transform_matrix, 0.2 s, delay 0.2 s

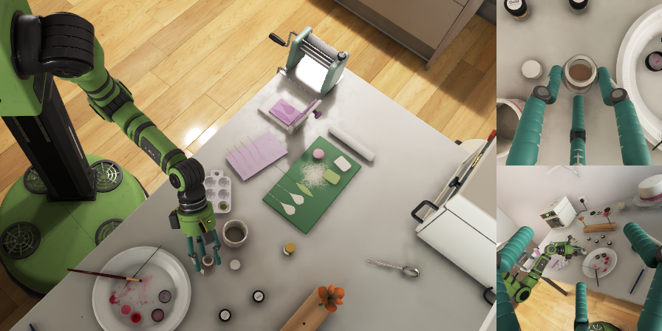R 434 -87 461, 21 97 -7, 98 -21 4, 102. L 352 465 43, 65 18 -74, 59 -74 34, 44. Camera 688 427 1215, -45 12 -89, 7 99 10
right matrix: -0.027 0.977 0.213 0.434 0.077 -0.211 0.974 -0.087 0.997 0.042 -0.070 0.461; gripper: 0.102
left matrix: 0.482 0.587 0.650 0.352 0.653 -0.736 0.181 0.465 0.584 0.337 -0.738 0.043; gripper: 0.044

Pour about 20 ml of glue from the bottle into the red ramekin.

right matrix: -0.026 0.977 0.213 0.434 0.077 -0.211 0.975 -0.087 0.997 0.042 -0.070 0.461
left matrix: 0.404 0.647 0.646 0.349 0.768 -0.624 0.145 0.468 0.497 0.438 -0.749 0.058; gripper: 0.039
